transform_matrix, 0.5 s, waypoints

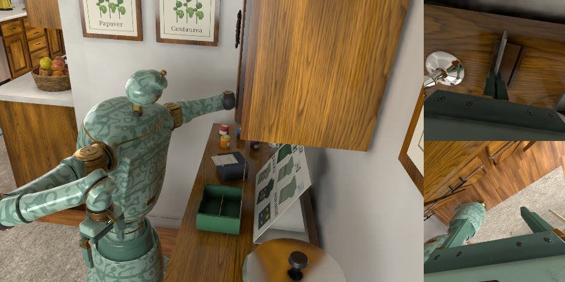R 358 -444 130, 0 0 -100, 0 -100 0, 110. L 555 538 35, 0 1 -100, 24 -97 -1, 2. Base. Camera 932 -955 859, -40 79 -47, 88 47 4
right matrix: 1.000 0.001 -0.004 0.358 0.001 -1.000 -0.001 -0.444 -0.004 0.001 -1.000 0.130; gripper: 0.110
left matrix: 0.970 0.243 0.000 0.555 0.243 -0.970 0.007 0.538 0.002 -0.007 -1.000 0.035; gripper: 0.002
base: 0.000 0.000 0.000

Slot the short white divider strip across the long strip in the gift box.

right matrix: 1.000 0.001 -0.003 0.358 0.001 -1.000 -0.001 -0.444 -0.003 0.001 -1.000 0.130
left matrix: 0.970 0.242 0.000 0.553 0.242 -0.970 0.007 0.533 0.002 -0.006 -1.000 0.087; gripper: 0.000
